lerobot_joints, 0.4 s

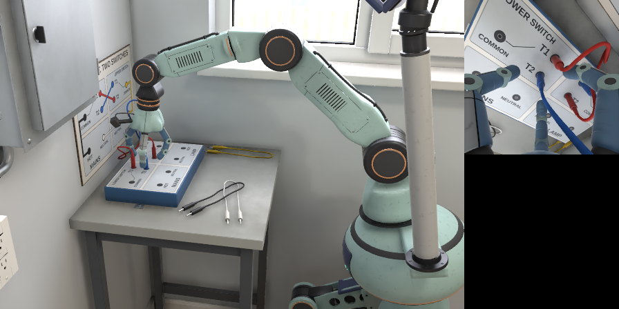R joints 2 29 68 2 64 77, 609 -10 877, 11 2 -99, 17 -98 -1, 67, tips 0 -42 143, 36 21 143, -36 21 144. Torso joints 108. Base. Camera 167 1156 1465, 15 -89 -43, -99 -17 1
{"j1.pos": 1.7, "j2.pos": 29.2, "j3.pos": 68.1, "j4.pos": 2.2, "j5.pos": 64.3, "j6.pos": 77.5, "grip.pos": 47, "thumb_x.pos": 0.0, "thumb_y.pos": -41.6, "thumb_z.pos": 143.4, "index_x.pos": 35.7, "index_y.pos": 20.7, "index_z.pos": 143.3, "middle_x.pos": -35.6, "middle_y.pos": 20.7, "middle_z.pos": 143.5, "t1.pos": 108.4, "forward.pos": 0.0, "left.pos": 0.0, "turn_left.pos": 0.0}

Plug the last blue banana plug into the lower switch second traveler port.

{"j1.pos": 3.8, "j2.pos": 19.0, "j3.pos": 81.0, "j4.pos": 3.0, "j5.pos": 54.2, "j6.pos": 74.7, "grip.pos": 47, "thumb_x.pos": 0.0, "thumb_y.pos": -41.6, "thumb_z.pos": 143.4, "index_x.pos": 36.0, "index_y.pos": 20.7, "index_z.pos": 143.3, "middle_x.pos": -36.1, "middle_y.pos": 21.1, "middle_z.pos": 143.3, "t1.pos": 108.5, "forward.pos": 0.0, "left.pos": 0.0, "turn_left.pos": 0.0}
